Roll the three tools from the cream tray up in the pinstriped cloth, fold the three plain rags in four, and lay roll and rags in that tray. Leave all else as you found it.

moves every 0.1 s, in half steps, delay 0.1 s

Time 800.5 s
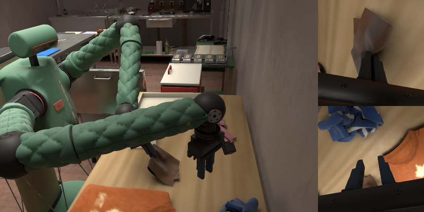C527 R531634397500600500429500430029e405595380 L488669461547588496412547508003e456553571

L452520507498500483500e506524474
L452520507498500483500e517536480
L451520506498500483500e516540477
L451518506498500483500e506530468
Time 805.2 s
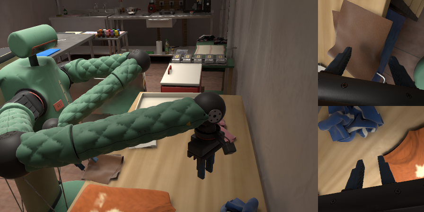C527 R531634397500600500429500430029e406594380 L418681469552585491416553514076e472596562

L499458507503496534496
L507448511504496529500
L513444513504496527494
L509454510502498520500
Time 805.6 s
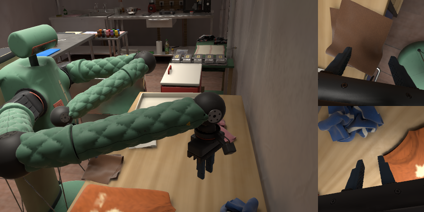C527 R531634397500600500429500430029e406595380 L419672471531595495406532513070e477600574

L506468508501498511500
L502484504
hold
L499496502500500500500
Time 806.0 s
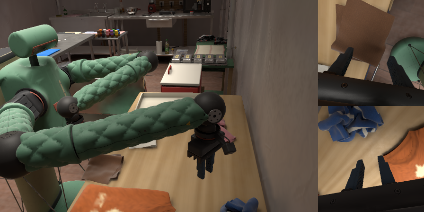C527 R531634397500600500429500430029e405595380 L421666472524597496404524512070e478600577

hold
R499496504 L499496504500500500497
R501496506500498500500 L506494508500500500497
R502496510 L515488513499500502500
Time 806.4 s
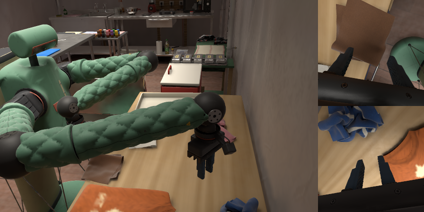C527 R531634397500600500429500430029e406595380 L421666472524597496404524512070e479600578

R507498519500496500500 L532476524497498503500
R511498530500494500500 L546468536497498503486
R515500538500494500500 L558462546498498506500
R518502544500494500500 L563458550498498506491
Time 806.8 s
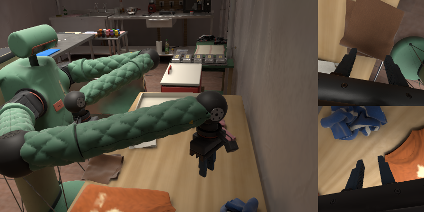C527 R533634401500600500431500427029e409594382 L429661478522597495403522511053e482599591

R523506548500492500500 L566458549498498506500
R523506550500492500500e545498530 L562460547498498506495
R525506555498492499500 L558464546498498506500
R527504559498490499500 L555466546498498506500
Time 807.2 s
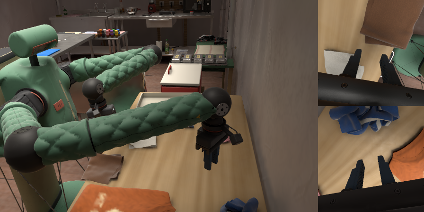C527 R538636411500600500435500424029e415593387 L443653488517598493402517509039e484600609

R530506564500488500500 L552470544499500504500
R534510572500488500500 L552470544501500506497
R537514578500486500500e561504548 L549472544501500506500
R540514583500486500500e566502555 L547474544499500504500
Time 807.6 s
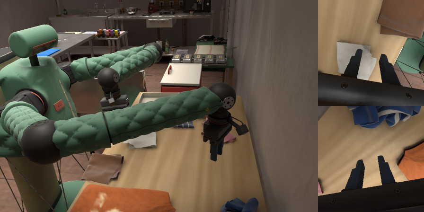C527 R545638424500600500441500419029e422594391 L454648496513599492401514509036e484600620

R540514586500486500500e566506558 L542474543499500504500
R541518589500486500500e567512561 L544474541501500506497
R541518589500486500500e568518565 L543476539
R541520591501486498500e569518568 L543478539500500503500
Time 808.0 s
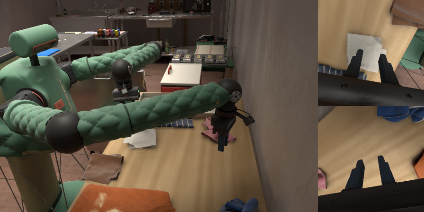C527 R554643442499600500450499413029e434593402 L464642505509599492401510509033e483601632

R538524589501486498500e561516567 L540478539499500504500
R538524589500486497500 L542478540501500506497
R532526584498488499500 L540482539501500506500
R528528578500488500500 L540482536
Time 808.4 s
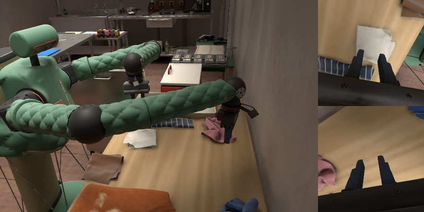C527 R563648461500600500460500408029e445595414 L474638513505600492401506509030e482602642

R525534576500488500500 L542482537503500503500
R525540570500490500500e547528565 L540482539506500502500
R522548570501490498500 L539484538506500502500
R522552570501490498500 L539486538504500501500
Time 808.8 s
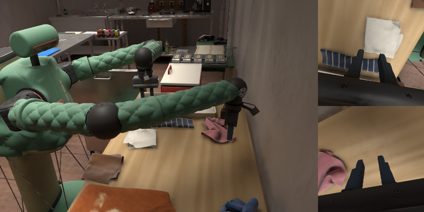C527 R571658479499600500469500405029e455600427 L485635522502600495400503509030e480602649

R520560569498490499500 L539488538504500501500
R519560565498490499500e543542567 L539488535506500502500
R514558558500492500500e537542562 L533488533
R510552550500492500500e531540557 L528490526504500501500
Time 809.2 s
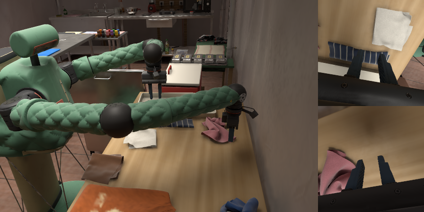C527 R575672493499600500476499403029e462606437 L494633530501600498400501509030e479602654

R506538536e524536546 L519492518
R503518521501498498500 L509494510
R501506508501498498500
L499496502500500500500
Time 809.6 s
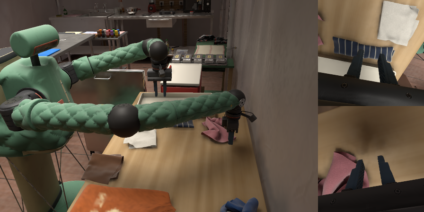C527 R577679500500600500479500402029e464610441 L498632533500600500400500509030e478601655

hold
R497498500
hold
L497498500
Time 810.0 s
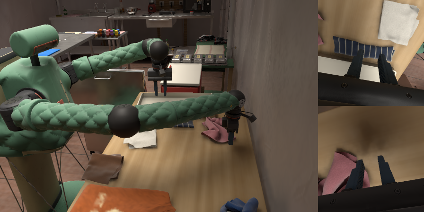C527 R577679500500600500480500402029e464610441 L498632533500600500400500509030e478602655

L496498499
L496498499
R497496500
hold
hold
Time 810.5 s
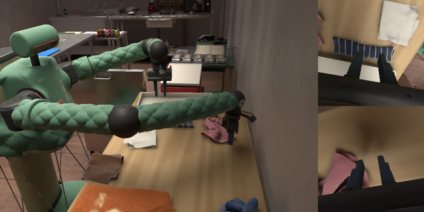C527 R577679500500600500480500402029e464610441 L497632533500600500400500509030e478602655

R497500500
R497504500
R499510502
R502516504
R504518508500502500500
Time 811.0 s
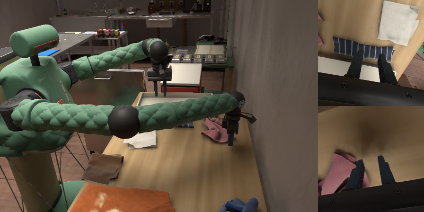C527 R577682500500600500480500402029e465611442 L497632533500600500400500509030e478602655

R503516513
R500508516
R500500518498500499500
R501496514
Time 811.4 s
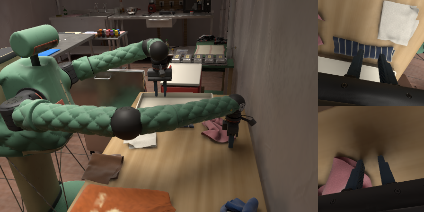C527 R578685502500600500479500402029e466613443 L498632533500600500400500509030e478602655

R499496510
hold
hold
hold
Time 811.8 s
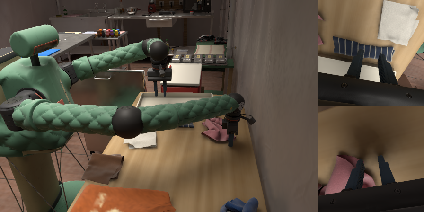C527 R579685504500600500479500402029e466613445 L497632533500600500400500509030e478602655

hold
R499494502
R499492504
R499488507
R499484510
R501480514
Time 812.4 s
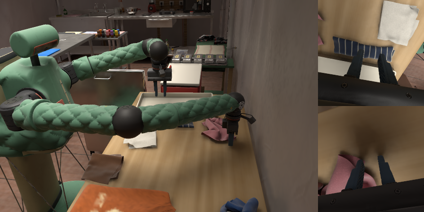C527 R579684505500600500479500402029e467613446 L497632533500600500400500509030e478602655

R502478517
R502478520
R502480520
R500486518e515506538
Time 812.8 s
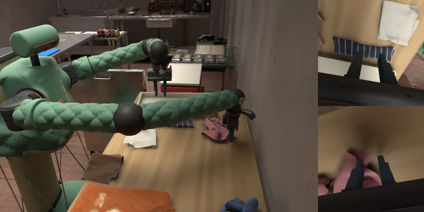C527 R580680509500600500479500402029e468611449 L497632533500600500400500509030e478602655

R500490516
R500490513
R499494510
hold
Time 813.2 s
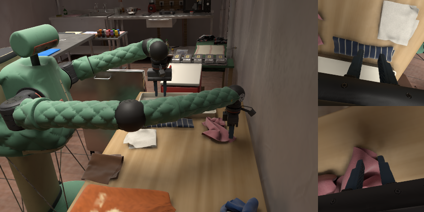C527 R580678512500600500479500402029e469610452 L497632533500600500400500509030e479601655

hold
hold
hold
R497496495
R495498491
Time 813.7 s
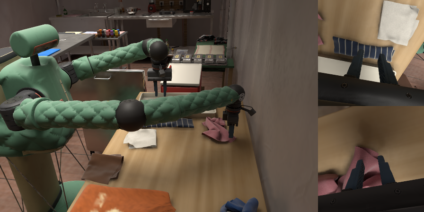C527 R581678512500600500479500402029e468610451 L497632533500600500400500509030e478601655

R494498485502500501500
R494500479
R492502475
R492504472
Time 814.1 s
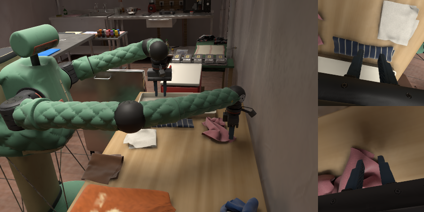C527 R580679508499600500479500402029e467611448 L497632533500600500400500509030e478601655

R491504474
R492508478
R493512481
R494516485e505520509
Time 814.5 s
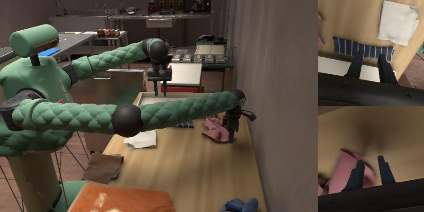C527 R579681503500600500479500402029e466612444 L497632533500600500400500509030e478601655

R497516495e509520518
R501514508e513522529
R502508520
R503500528
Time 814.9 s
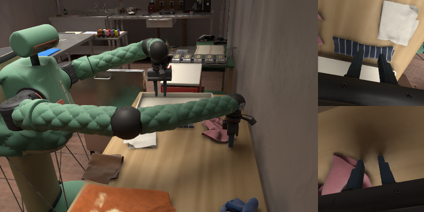C527 R579685503500600500479500402029e466613445 L497632533500600500400500509030e478601655

R504496529
R503496528
R502496525
R501496521
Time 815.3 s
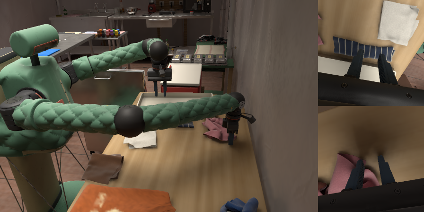C527 R580685509499600500479500402029e468614449 L497632533500600500400500509030e479601655

R500498516
R499498510
R499496504
hold
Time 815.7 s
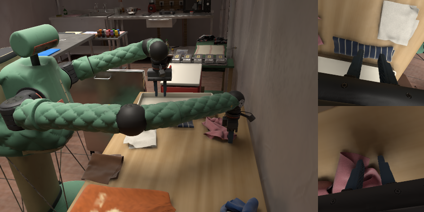C527 R580685511499600500479500402029e469614451 L497632533500600500400500509030e479601655

hold
hold
R497496503
R499496507
R501496514501498498500
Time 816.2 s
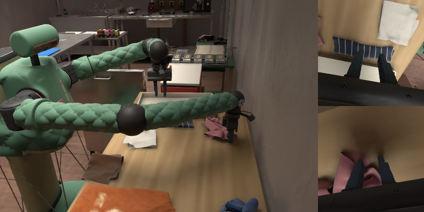C527 R580685512499600500479500402029e469614452 L497632533500600500400500509030e478601655

R503496518
R503496518e514514540
R503496518e512510541
R501494514e510516535
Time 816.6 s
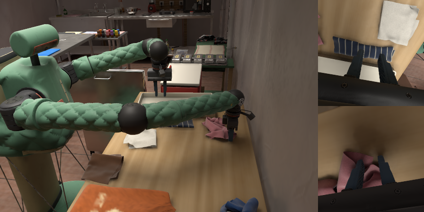C527 R582685516500600501480501402029e470614455 L498632533500600500400500509030e478601655

R499496510498500499500e510516532
R497498503e511520527
Re508520522
hold
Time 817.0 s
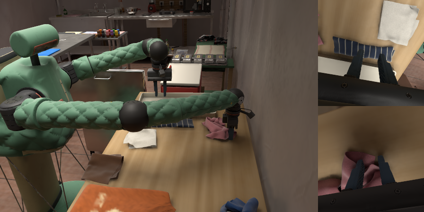C527 R582685518500600500480500402029e470614456 L497632533500600500400500509030e479601655

hold
hold
R499496502
R499496504
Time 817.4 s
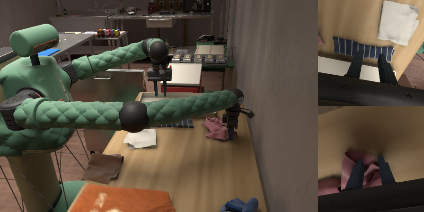C527 R582685518501600500480500402029e471614456 L497632533500600500400500509030e478601655

R499496507
R501496511
R501496511500502500500
R502498510
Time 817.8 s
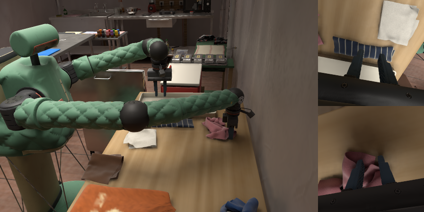C527 R583685520500600500480500402029e471614458 L497632533500600500400500509030e478601655

R501498508
R499496507
hold
hold
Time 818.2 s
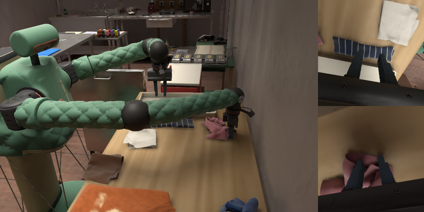C527 R583685521500600500479500402029e472615459 L498632533500600500400500509030e479601655

hold
R497498500500500500497
hold
hold
R498496499500500500496
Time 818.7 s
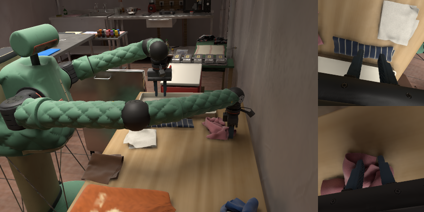C527 R583685521500600500479500402025e472615460 L497632533500600500400500509030e478601655

hold
R497496500500500500503
R499496502500500500497
hold
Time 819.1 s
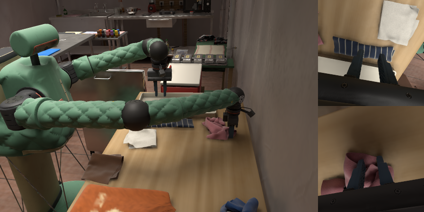C527 R583685521500600500479500402028e472615460 L497632533500600500400500509030e478601655

R497498503
R497498503
R499496502
hold
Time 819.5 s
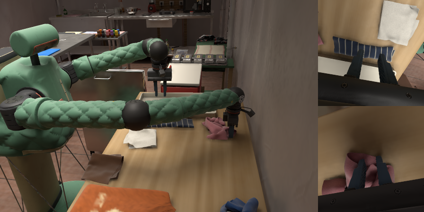C527 R584685522500600500479500402022e472615461 L497632533500600500400500509030e479601655

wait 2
R497498500
R497500500
R497504500
R498504499
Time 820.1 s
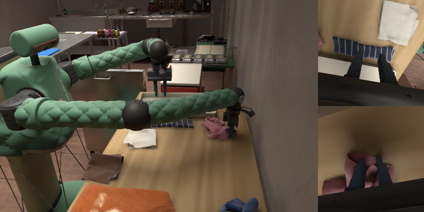C527 R584686522500600500479500402022e472615461 L497632533500600500400500509030e479601655

R498504499
R496504499
R496504499
hold
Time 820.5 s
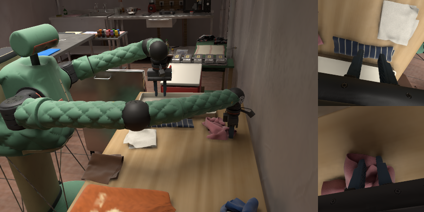C527 R584686522500600500479500402022e472616461 L497632533500600500400500509030e479601655

R497504500499500502496
hold
hold
hold
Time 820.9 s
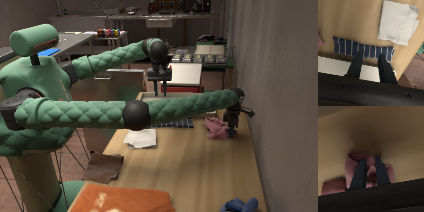C527 R584686522500600500479500402018e472616461 L497632533500600500400500509030e479601655

R497504497500500500495
hold
hold
hold
R496504499500500500496
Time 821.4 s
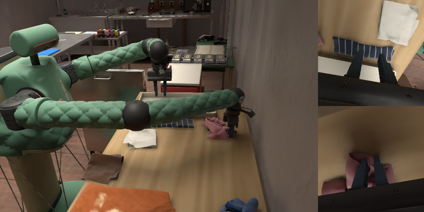C527 R584686522500600500479500402013e472616461 L497632533500600500400500509030e479601655

hold
hold
hold
R496504499499500502497
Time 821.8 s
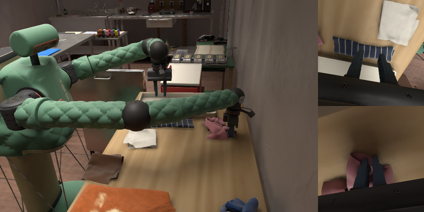C527 R584686522500600501479501402009e472616461 L497632533500600500400500509030e479601655

hold
R497504500500500500505
hold
R496504499500500500495
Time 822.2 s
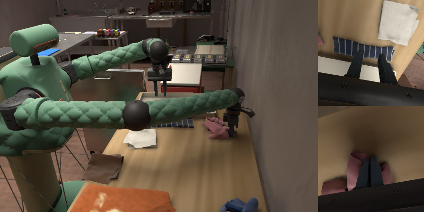C527 R584686522500600500479500402005e472616461 L497632533500600500400500509030e479601655

hold
hold
hold
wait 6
R495492496500498500500
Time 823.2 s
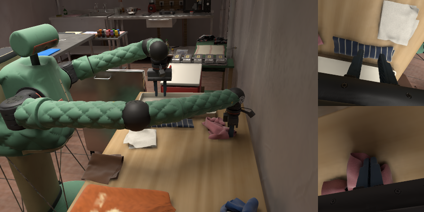C527 R584686522500600500479500402002e472616461 L497632533500600500400500509030e479601655

R495486493
R493470486500496500500
R490454481498494499500
R486440476498490499500
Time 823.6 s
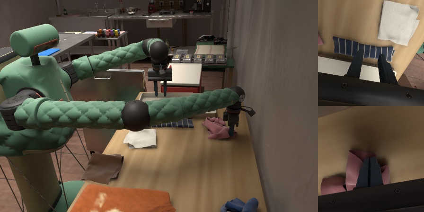C527 R583681519500600500482500402002e471613458 L498632533500600500400500509030e479601655

R482436472499484502500e495480496
R481436466500482503500
R478436466500482500500
R476442467500482500500
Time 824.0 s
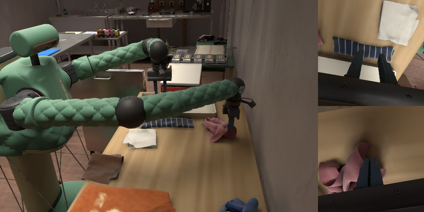C527 R579668512500600500494500400002e468606450 L497632533500600500400500509030e478601655

R474440465500482500500
R474446465500484500500e491484482
R476456470500486500500
R481468479500490503500
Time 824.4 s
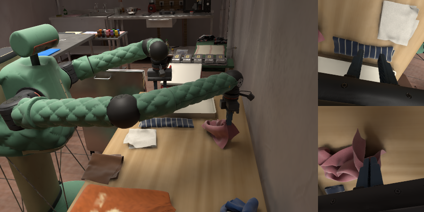C527 R574657505501600500506500400002e463600442 L497632533500600500400500509030e479601655

R488480490500494503500
R494490495
hold
hold
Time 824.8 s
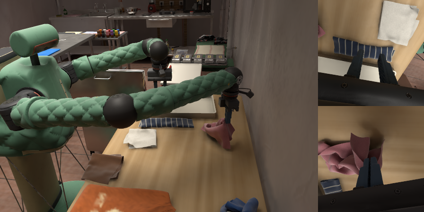C527 R573655503499600500509500400002e462599440 L498632533500600500400500509030e479601655

hold
hold
hold
hold
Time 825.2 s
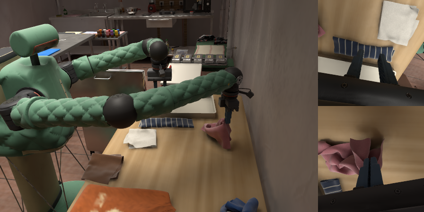C527 R573655503499600500509500400002e462599440 L497632533500600500400500509030e479601655

hold
hold
hold
hold
